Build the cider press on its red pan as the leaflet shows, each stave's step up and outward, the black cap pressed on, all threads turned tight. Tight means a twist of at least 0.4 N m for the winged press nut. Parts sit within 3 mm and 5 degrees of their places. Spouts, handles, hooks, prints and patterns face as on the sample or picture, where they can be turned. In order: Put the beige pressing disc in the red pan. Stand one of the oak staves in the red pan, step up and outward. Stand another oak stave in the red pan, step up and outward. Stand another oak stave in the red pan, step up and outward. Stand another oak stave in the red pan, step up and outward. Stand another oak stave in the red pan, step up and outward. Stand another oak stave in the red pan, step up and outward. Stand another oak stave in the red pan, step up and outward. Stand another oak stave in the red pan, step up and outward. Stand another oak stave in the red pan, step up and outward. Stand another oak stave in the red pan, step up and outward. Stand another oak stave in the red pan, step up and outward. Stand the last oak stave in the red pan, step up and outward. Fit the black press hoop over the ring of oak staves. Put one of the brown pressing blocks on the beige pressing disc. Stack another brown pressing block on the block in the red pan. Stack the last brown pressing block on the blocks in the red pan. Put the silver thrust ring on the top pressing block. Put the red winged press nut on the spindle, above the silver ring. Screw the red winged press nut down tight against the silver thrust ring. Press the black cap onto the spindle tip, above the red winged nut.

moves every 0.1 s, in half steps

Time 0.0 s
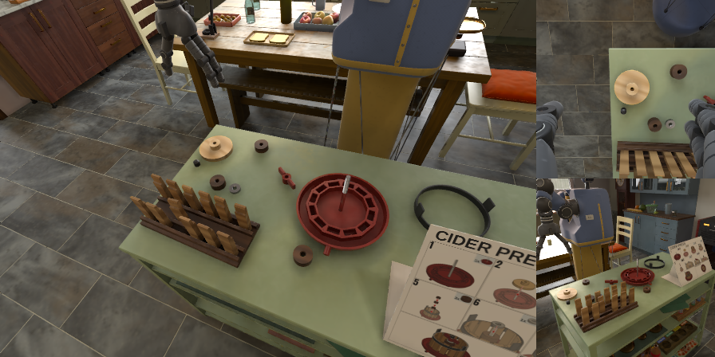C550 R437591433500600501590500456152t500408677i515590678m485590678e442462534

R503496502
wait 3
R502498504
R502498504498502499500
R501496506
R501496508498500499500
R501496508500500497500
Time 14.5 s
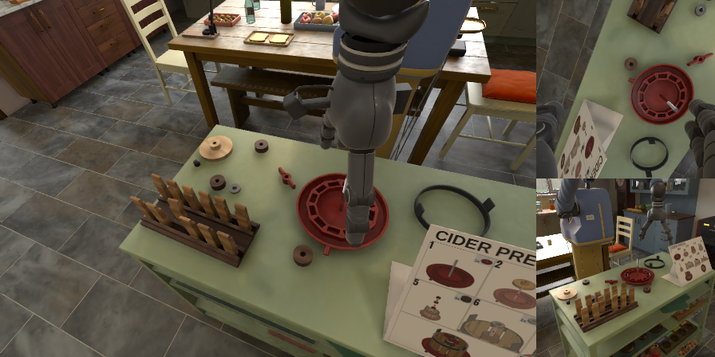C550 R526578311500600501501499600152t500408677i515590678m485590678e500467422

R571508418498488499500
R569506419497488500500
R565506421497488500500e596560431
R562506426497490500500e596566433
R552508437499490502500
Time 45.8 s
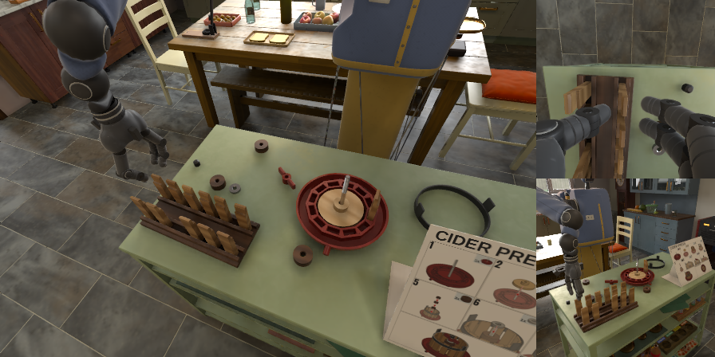C550 R410623369501600505542495591037t500470677i515528678m485529678e432502469

R503496500500500500500
hold
hold
R503508502t500504500i500496500m500495500
R505520503500502500500t500505500i500495500m500494500
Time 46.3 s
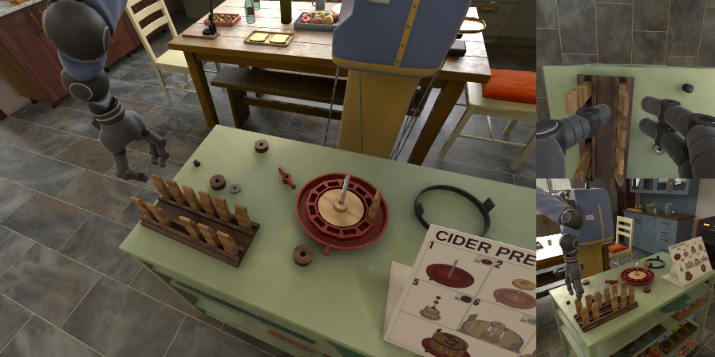C550 R410623369502600505542495591035t500470677i515528678m485528678e432502468

R505528503t500505500i500495500m500494500e490536493
R503532502500502500500t500505500i500495500m500494500e486546495
R502528501t500505500i500495500m500494500e489540495
R503522502t500505500i500495500m500494500
Rt500505500i500495500m500494500
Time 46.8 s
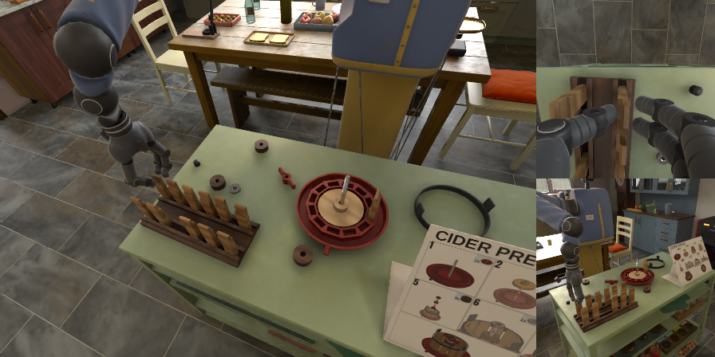C550 R411632369502600505543495590018t500479677i515520678m485519679e429510468

R503500502t500505500i500495500m500494500
Rt500505500i500495500m500494500
Rt500505500i500495500m500494499
Rt500505500i500495500m500494499
Rt500499500i500498500m500499500
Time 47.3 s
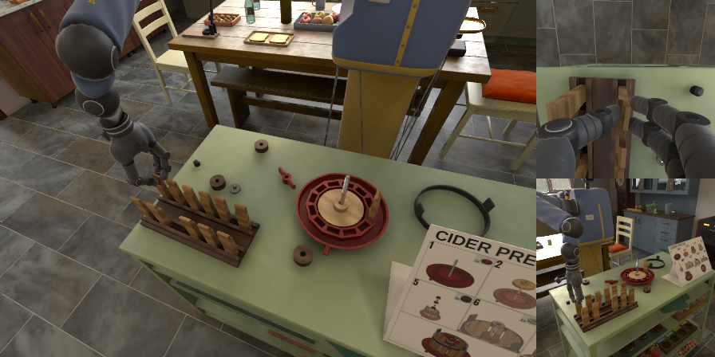C550 R411632369502600505543495590006t500485677i515514679m485512679e429510468

Rt500506497i500496498m500495498
Rt500512494i500491496m500490496
R503494500t500518492i500488495m500487494
R503478500t500516493
R503456502t500516493m500487494
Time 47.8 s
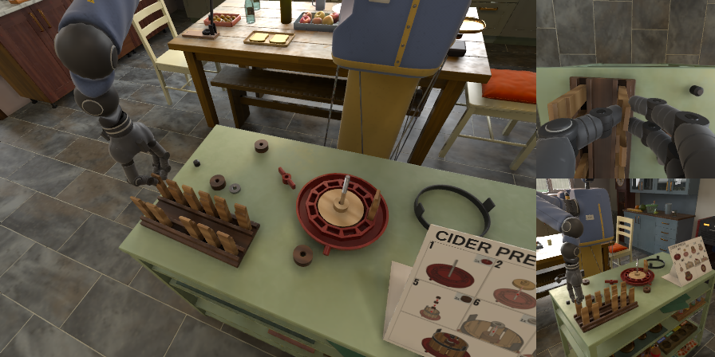C550 R410631369502600505543495590003t500486676i515513678m485511678e429509468

R503426502499496502500
R503402502500492500500
R504386501500486500500
R511384498500480500500e527440492
R529392494502478501500
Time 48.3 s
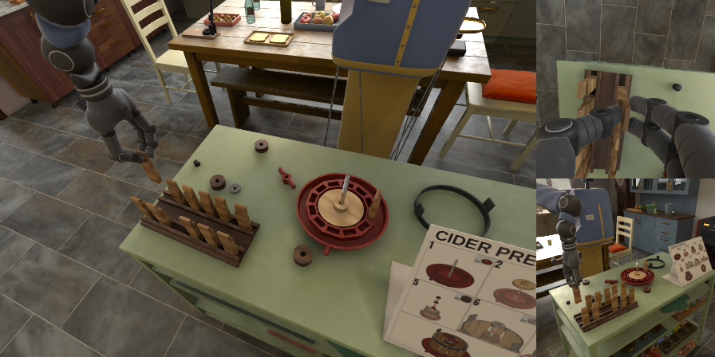C550 R411606369501600504534496594003t500486676i515513678m485511678e433496472

R550402489502478501500
R577430481503480500500
R597454478501480498500
R608482476500478500500
R612498474500478500500e522488469
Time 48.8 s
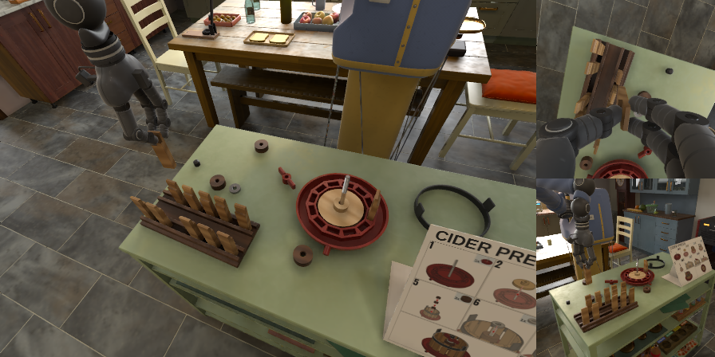C550 R432590364500600505514495599003t500486676i515513678m485511678e439486469

R612508474501480498500
R612512474501480498500
R609516474500480500500
R609518474500478500500
R611516475500478497500e528502454
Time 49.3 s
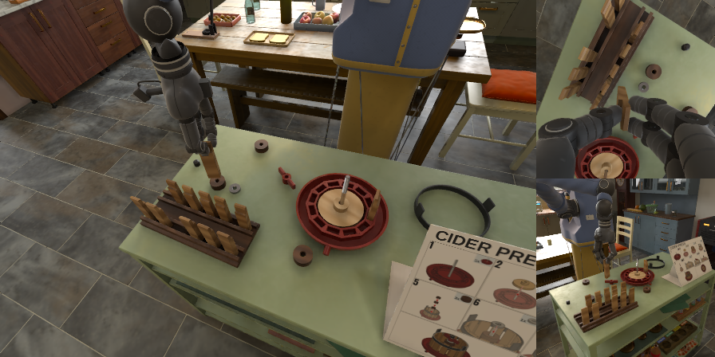C550 R461595357498600506495494600003t500486676i515513678m485511678e446484458

R611516475500480497500e531500453
R611514475500480497500
R611516475500480500500
R609518474500478500500
R612518474498478499500
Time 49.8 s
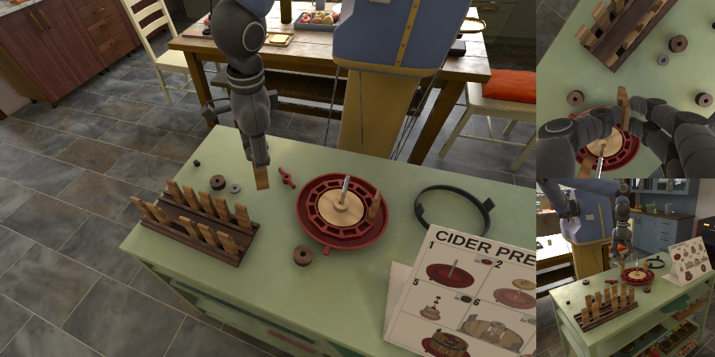C550 R490600349497600506475494597003t500486676i515513678m485511678e456484444

R609514474500480497500e545504446
R608516476501480498500
R611516475500478500500
R611518475498480499500
R611518475498480499500
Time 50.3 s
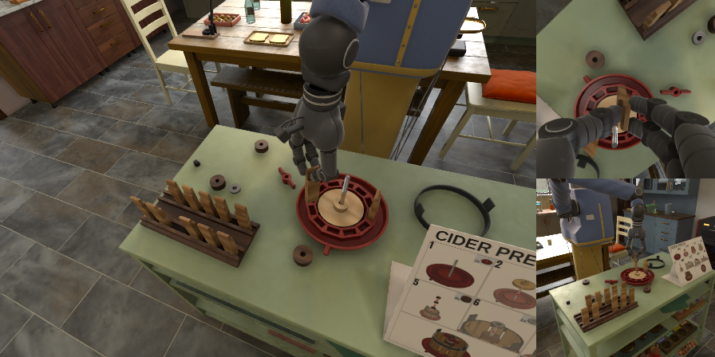C550 R520605342497600505456494590003t500486676i515513678m485511678e471485429

R605522476500480500500e562514443
R606530475500478500500e566516441
R602538477498480499500e561524445
R586548482498482499500
R562556488500484500500
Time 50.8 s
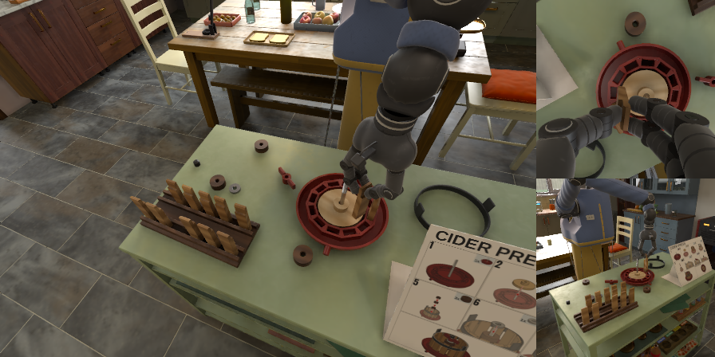C550 R547615336496600505440494580003t500486676i515513678m485511678e488489414

R535548493498490499500
R514534498498496499500
R502516501
hold
R504496501
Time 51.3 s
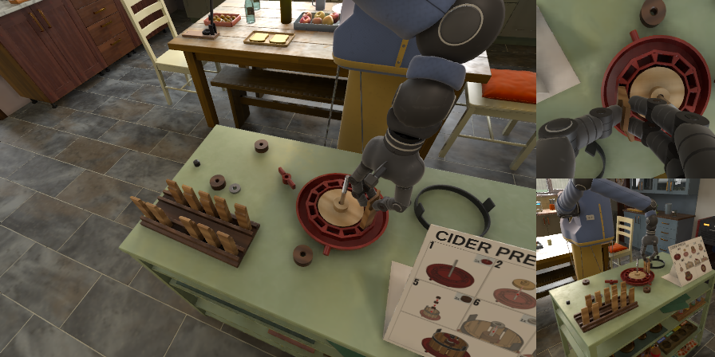C550 R551624334496600504436494577003t500486676i515513678m485511678e490495410

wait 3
R502498501
R502498501
R502498501
R502498501
hold
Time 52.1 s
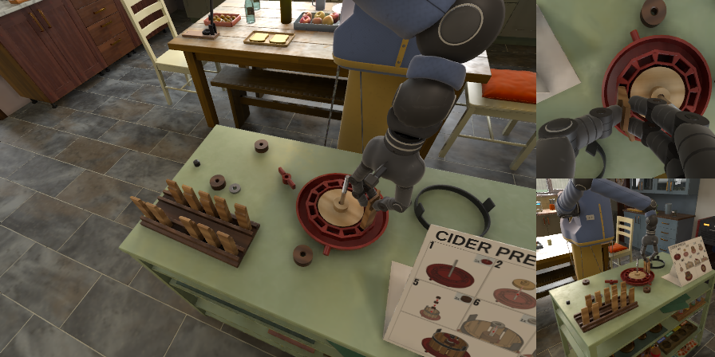C550 R551624334496600504436494577003t500486676i515513678m485511678e490495410

hold
R502498501
R500498500503500500500
R498500499503502500500
R498500499502502501500
R500500500
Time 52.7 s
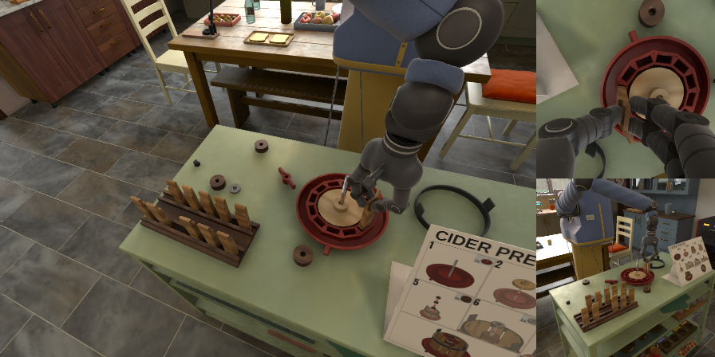C550 R550624334496600506437493577003t500486676i515513678m485511678e491495409

R503500500
R502502501
R502506501
R502508501
R504508501
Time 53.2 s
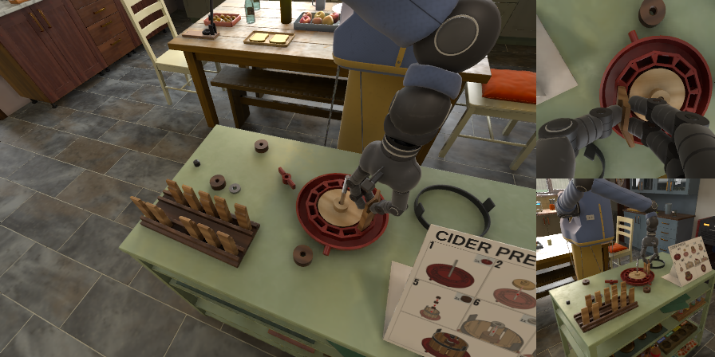C550 R550626334496600506437493577003t500486676i515513678m485511678e491496409

R504506501
R503506502
R502506501
R502506501
R502506501
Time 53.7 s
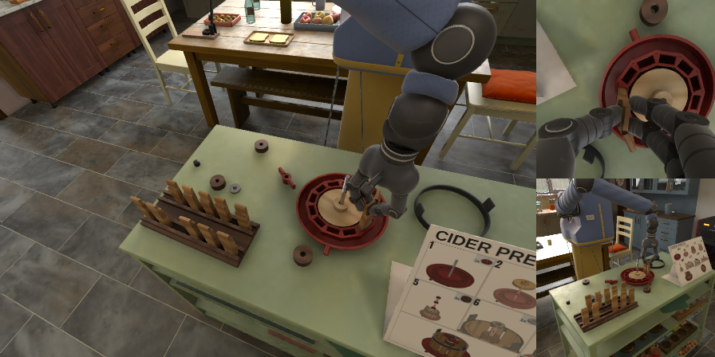C550 R550629334496600506437493577003t500486676i515513678m485511678e491498408

R503508502
R503508502
R502506501
R502504501
hold
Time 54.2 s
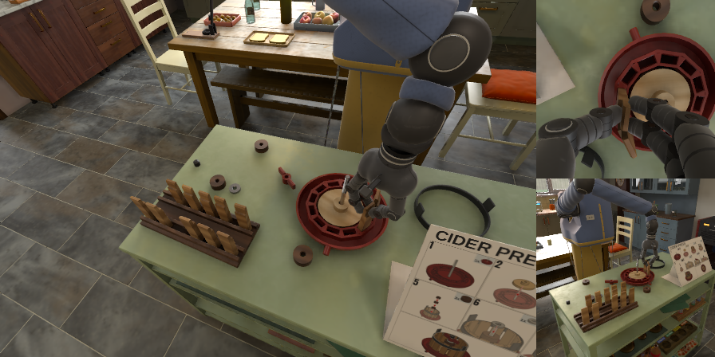C550 R550631334496600506437493577003t500486676i515513678m485510678e491499408

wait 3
Rt500511495i500491496m500491496
Rt500504499i500497499m500497499
Rt500499500i500501500m500501500
Rt500498500i500502500m500502500
Rt500497500i500503500m500503500
hold
hold
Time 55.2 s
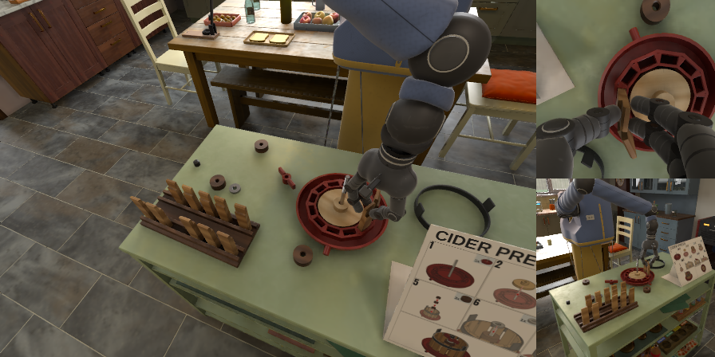C550 R550631334496600506437493577010t500482676i515516678m485514678e490499408

hold
hold
hold
R503480500t500492500i500508500m500510500
R502460501500502500500t500487500i500512500m500514500
R492434504500504500500t500490500
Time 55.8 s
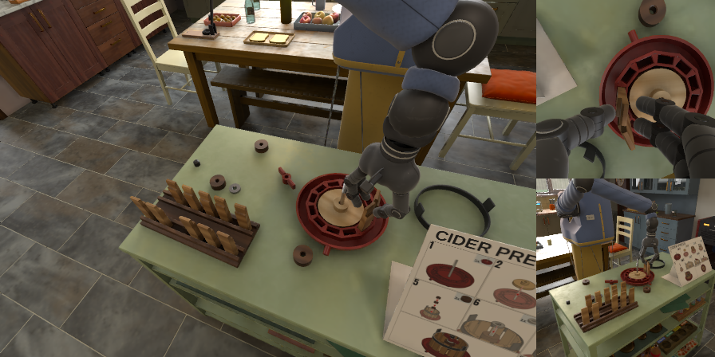C550 R549625334496600506438493578029t500473676i515524678m485524678e490497409

R477420508500508500500e489456526
R449426513500516500500e469460537
R423444519500522500500t500499500e450476543
R403466522500524500500e438492547
R399484524500526500500e436500545
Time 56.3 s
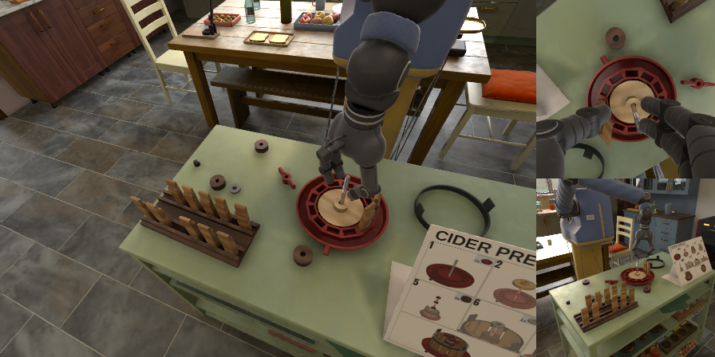C550 R527611339498600506455494589036t500470677i515528678m485528678e475488423

R398494526502526501500
R399498524502524501500
R397502525500524500500
R397504525499526502500
R398504526499526502500
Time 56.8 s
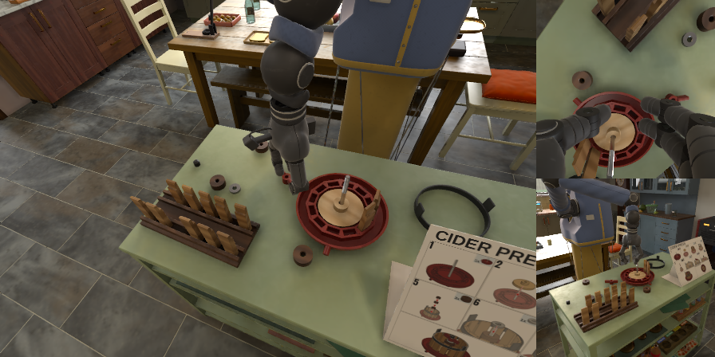C550 R502612345499600506475494597036t500470677i515528678m485528678e461490434

R398504526500524503500e453512543
R397504525502524501500e456512542
R399504524500524500500e457518540
R397506525499526502500e457518543
R397504525499526502500
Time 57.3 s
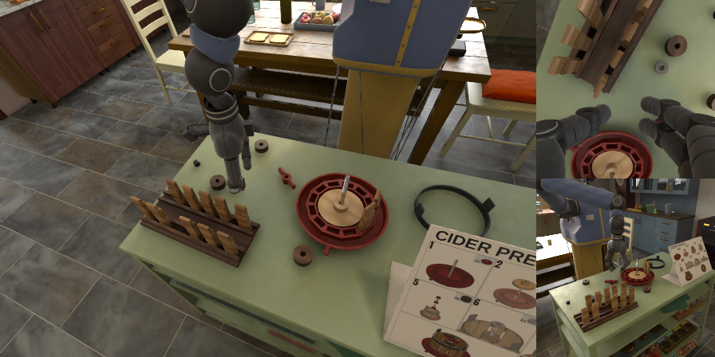C550 R473614352500600506498494600036t500470677i515528678m485528678e448494447

R399502524500524503500
R398504526500524503500
R398504526499526502500
R395506527499526502500e472518532
R397508525500524503500
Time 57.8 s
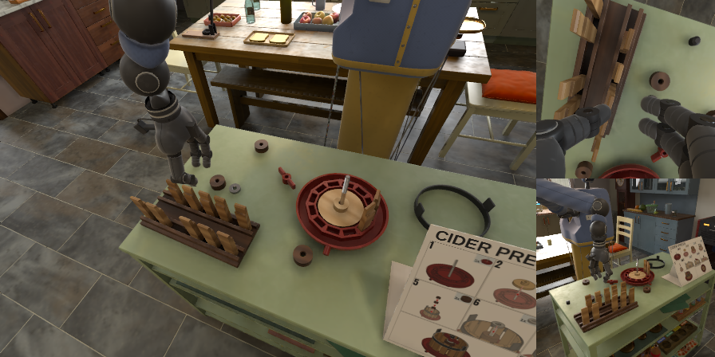C550 R444616358501600506522494597036t500470677i515528678m485528678e438498459

R401510523500524503500
R409518524499526502500
R425524520499524502500
R449522513500520503500
R477518505500512503500
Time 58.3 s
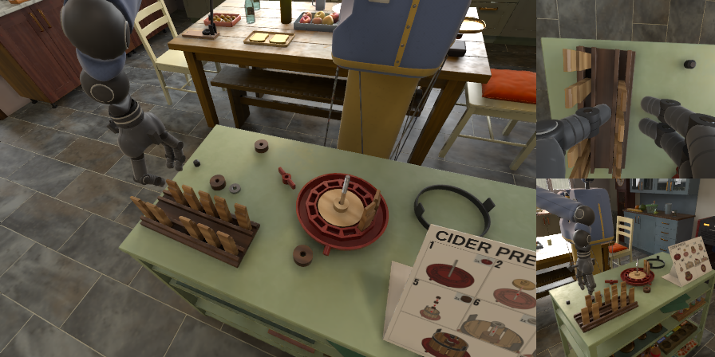C550 R424622363502600506542494591036t500470677i515528678m485528678e433504464

R496510502499506502500
hold
R503496502
hold
R502498501t500504500i500496500m500495500
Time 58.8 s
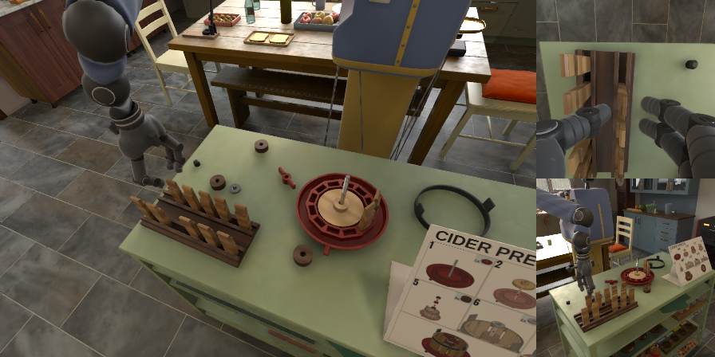C550 R423623363502600505543495590036t500470677i515528678m485528678e432506465

R502508501t500505500i500495500m500494500
R502518501t500505500i500495500e501512488
R503528502t500505500i500495500m500494500e500518486
R503530502t500505500i500495500m500494500e499522487
R503528502t500505500i500495500m500494500
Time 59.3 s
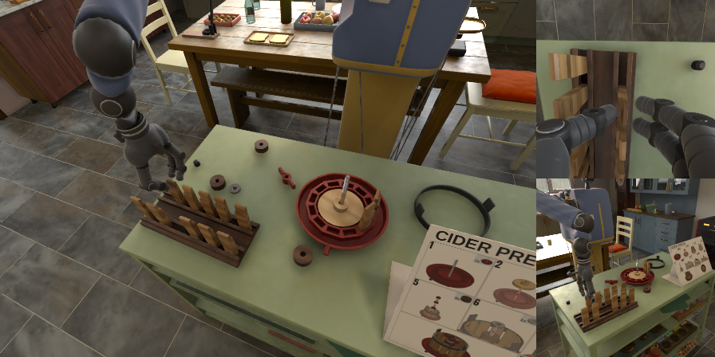C550 R423630363502600505543495590019t500478676i515520678m485519678e432508464

R503520502t500505500i500495500m500494500
Rt500505500i500495500m500494500
R502500501t500505500i500495500m500494500
Rt500505500i500495500m500494500
Rt500505500i500495500m500494500
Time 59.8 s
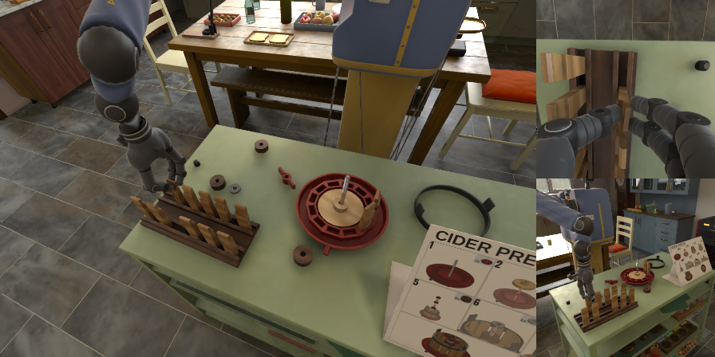C550 R423632364502600505543495590006t500484677i515514678m485512679e431510463

Rt500501500i500499500m500498499
Rt500506497i500495498m500494497
Rt500512494i500491496m500490495
Rt500517492i500487494m500487494
hold
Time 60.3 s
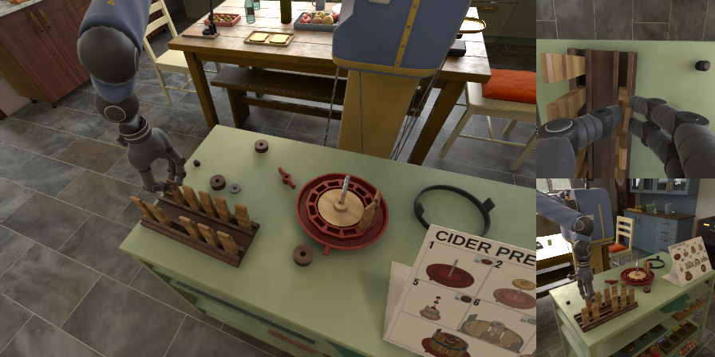C550 R423633364502600505543495590003t500486676i515512678m485511678e431510463

Rm500487494
R504494501
hold
R504494501
hold
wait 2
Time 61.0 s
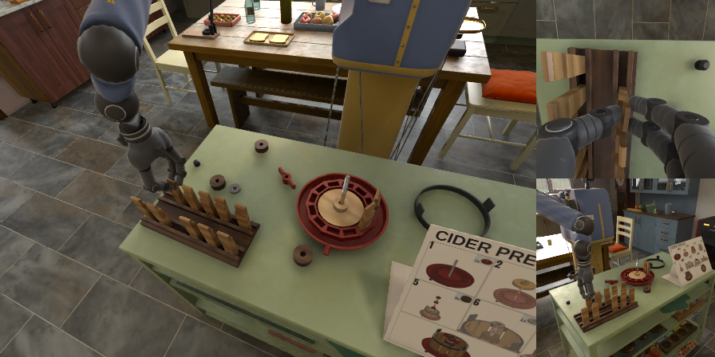C550 R423632363502600505543495590003t500486676i515512678m485510678e431510463

R502478501
R502456501
R503424502500498500500
R505404503502496501500
R504388501502492501500e521446498
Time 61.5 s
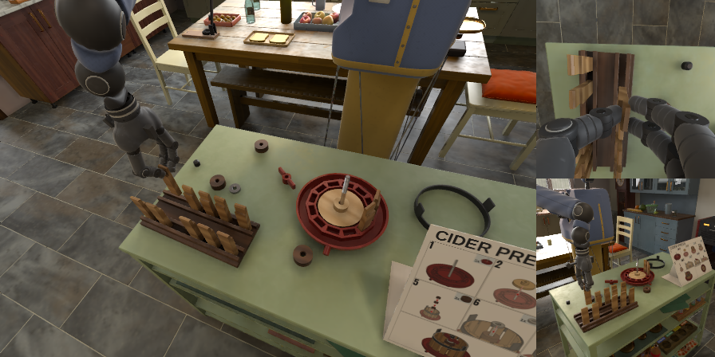C550 R423615364501600505541495591003t500486676i515512678m485510678e433503466

R510388497500488500500e525444496
R527394492500486500500e529446491
R550408489502486501500e538442481
R578434479502486501500e545442471
R599462474503486500500e540462464
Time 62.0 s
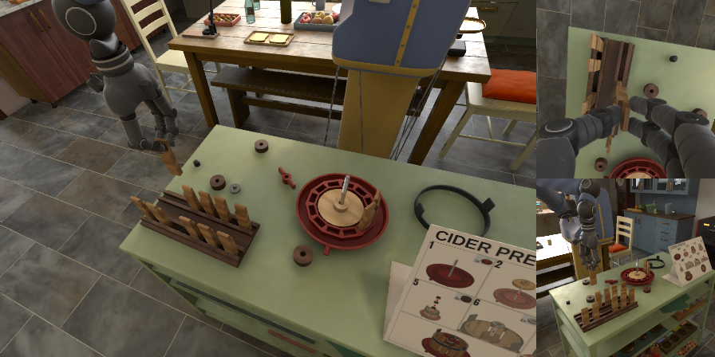C550 R436592360500600505529495596003t500486676i515512678m485510678e441485465

R608490471501488498500e529486462
R608508471500488500500
R608518471500486500500
R608522471501486498500
R608524471500488497500
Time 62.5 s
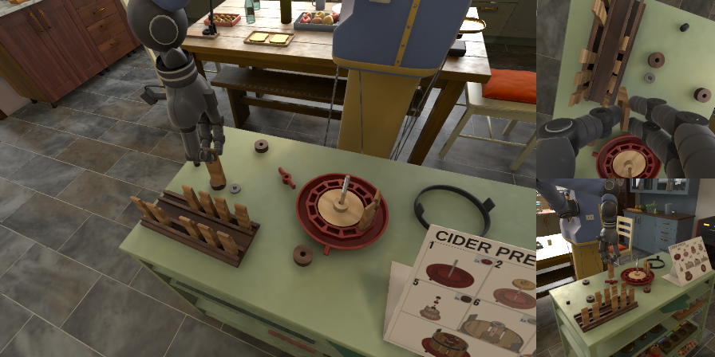C550 R464596352500600506517494598003t500486676i515512678m485510678e449483454

R608524471498488499500e527512451
R609524474500486500500e534508448
R609524474500486500500e535512447
R607524473500488497500e536516445
R607524470500488497500
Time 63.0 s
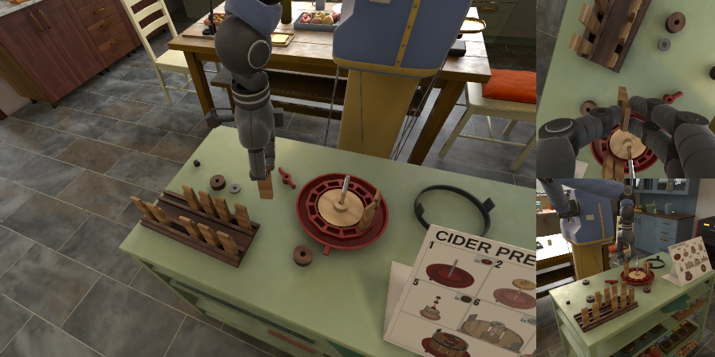C550 R493603344499600506505494600003t500486676i515512678m485510678e459485441

R608524471498486499500
R607524473500486500500
R605524473500488500500
R606526472498488499500e553518442
R606530472498486499500e558520443
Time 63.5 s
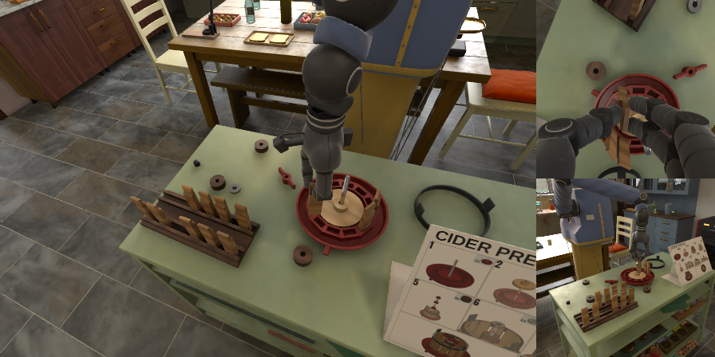C550 R521611336498600506492494600003t500486676i515512678m485510678e472488425

R605532473498486499500e559526441
R592540477500488500500e553532447
R575540480498490499500e544532455
R549540490
R520530497
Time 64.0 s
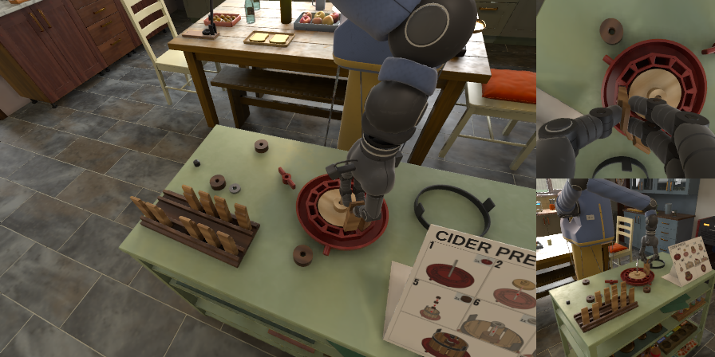C550 R540622331498600506484494599003t500486676i515512678m485510678e486495413

R504514501
hold
hold
hold
hold
hold
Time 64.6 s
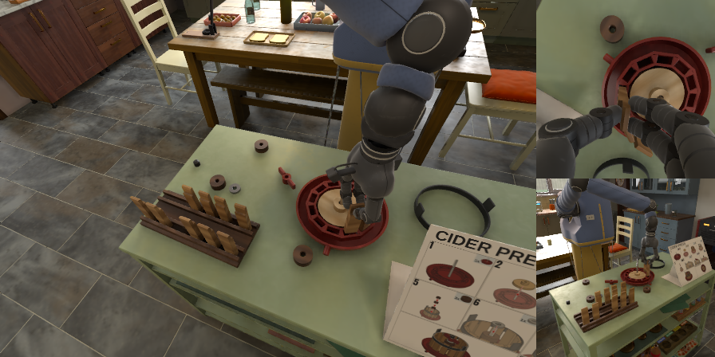C550 R541624331498600505484495599003t500486676i515512678m485510678e485496412

R500498500
R500500500
hold
R503498502
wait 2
R502498501
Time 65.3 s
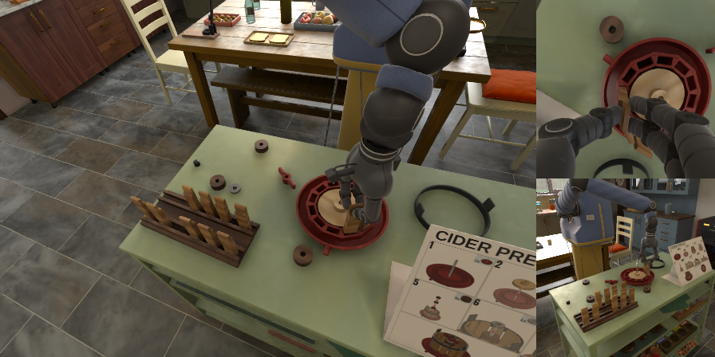C550 R540624331498600505484495599003t500486676i515512678m485510678e485497412

R502502501
R503504502
R503506502
R503506502
R502508501
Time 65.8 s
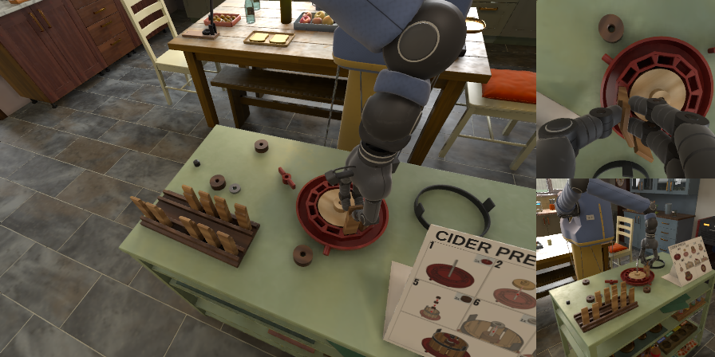C550 R540626331498600505484495599003t500486676i515512678m485510678e485498412

R502506501
R502506501
R502506501500500500500
R502506501
R502506501
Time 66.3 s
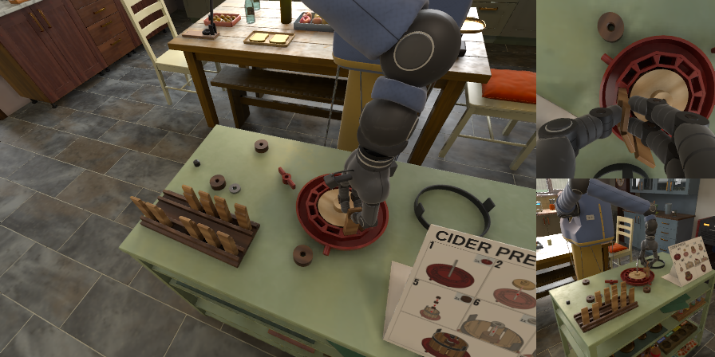C550 R540628331499600505484495599003t500486676i515512678m485510678e485499411

R503508502m500488495
R504508501
R504508501
R502504501
hold
